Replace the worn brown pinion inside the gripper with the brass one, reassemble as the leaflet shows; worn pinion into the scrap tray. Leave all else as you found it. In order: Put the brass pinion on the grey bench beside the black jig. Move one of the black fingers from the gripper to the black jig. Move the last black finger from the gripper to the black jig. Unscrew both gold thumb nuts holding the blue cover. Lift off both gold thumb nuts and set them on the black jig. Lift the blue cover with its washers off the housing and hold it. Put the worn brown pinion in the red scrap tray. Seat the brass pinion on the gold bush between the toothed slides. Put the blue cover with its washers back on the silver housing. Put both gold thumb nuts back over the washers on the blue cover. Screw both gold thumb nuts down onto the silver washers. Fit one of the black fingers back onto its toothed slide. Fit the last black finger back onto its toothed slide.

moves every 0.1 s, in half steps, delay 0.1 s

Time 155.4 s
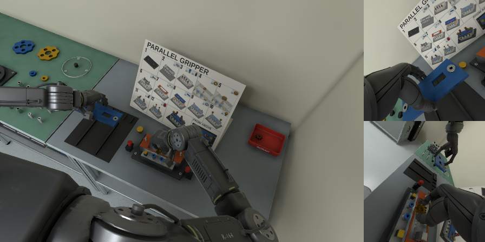C557 R494691346501600499418501557010t513524604i514555605m506538553r492535548l482534544e543634266 L437680378500600500458500409054t513496605i520429606m505429605r491464547l482465543e354621342

R509524532502474502500
R504534514
R502538504
R500534500
R500524498t502511497i501489497
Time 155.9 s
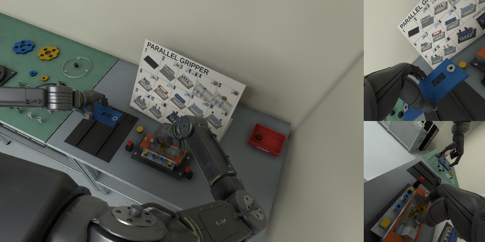C557 R496696352500600500410500543010t513524604i514555605m506538553r492536547l482535543e539634276 L437680377500600500458500409054t512496605i521429605m506429605r491464547l482465543e353621342

Rt502507498i500493498
hold
hold
Rt500507498
hold
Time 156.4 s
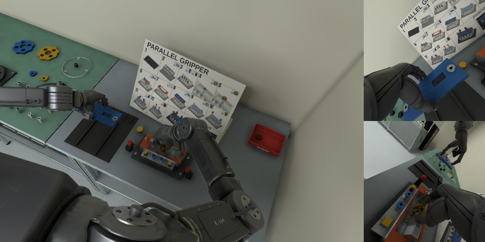C557 R496699352500600500410500543011t514523604i513555605m506538553r492536547l482535543e538635276 L437680377500600500458500409054t512496605i521429605m506429605r491464547l482465543e353621342

hold
R500500498500496500500
R500502498500494500500 Lt503472496i499512499
R500504498500494500500
R500504498
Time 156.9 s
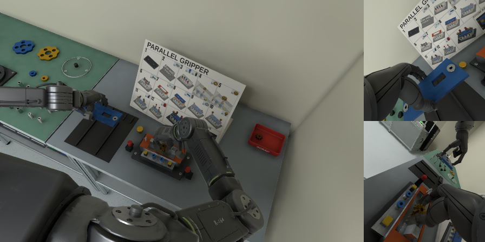C557 R496699352500600500409500541011t513523604i513555605m506538553r492536547l482535543e538635276 L437680377500600500458500409054t513496605i521429605m506429605r491464547l482465543e353621342

R500504496
R500504496500498500500
R500506496
R500506498
R500506498
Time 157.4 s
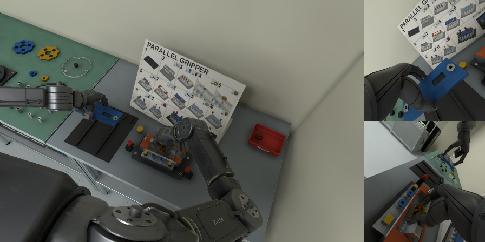C557 R496700352500600500408500540011t513523604i513555605m506538553r492536547l482535543e538636277 L437680377500600500458500409054t514496605i520429605m506429605r491464547l482465543e353621342

R500506498
R500508498
R500510498
R500512498 Lt500473497m499514497
R498512498
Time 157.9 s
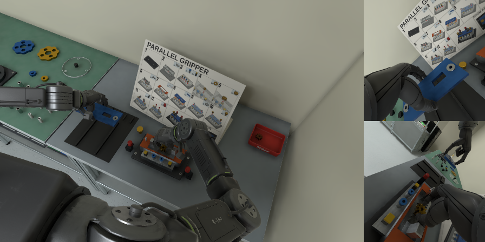C557 R496702352500600500408500540011t513523604i513556605m506538553r492536547l482535543e537636277 L437680377500600500458500409054t514496605i520429605m506429605r491464547l482465543e353621342

hold
hold
hold
hold
Rt500504499i501496499
R500498498t500501500i500500501
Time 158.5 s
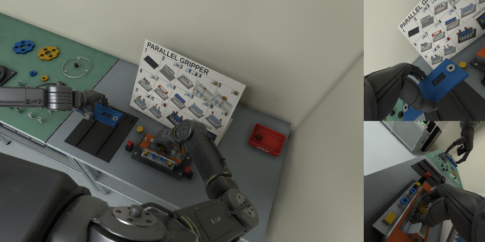C557 R496704352500600500408500540011t513523604i513556605m506538553r492536547l482535543e536637277 L437680377500600500458500409054t513496605i520429605m505429605r491464547l482465543e353621342

Rt500499500i500501500
R500496498t500498500i500501500
R500484498t500498500i500502499
R500470498
R500452496t500499500
